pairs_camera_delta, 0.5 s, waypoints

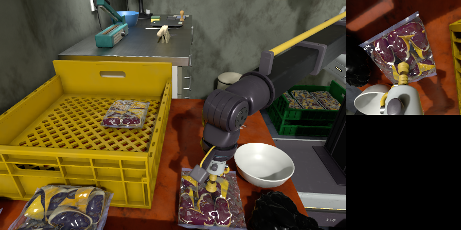R 85 162 527, -6 88 46, -95 -19 23, 40. Camera 462, -1 -86 -51

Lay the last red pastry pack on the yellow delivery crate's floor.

position x=+0 y=+10 z=+6 rotation rx=+0.6 ry=+0.5 rz=-0.8
